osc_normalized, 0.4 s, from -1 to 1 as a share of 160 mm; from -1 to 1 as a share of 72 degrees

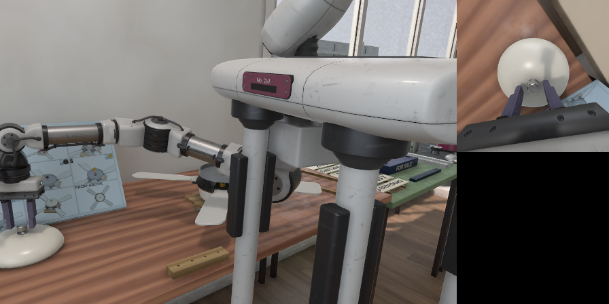R 485 606 74, -1 0 -100, 27 96 -1, 40. Base. Camera -446 485 490, 87 -43 -25, -43 -90 4

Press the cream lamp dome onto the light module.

[-0.002, -0.001, -0.056, 0.000, 0.000, 0.000, 0.26, 0.000, 0.000, 0.000]
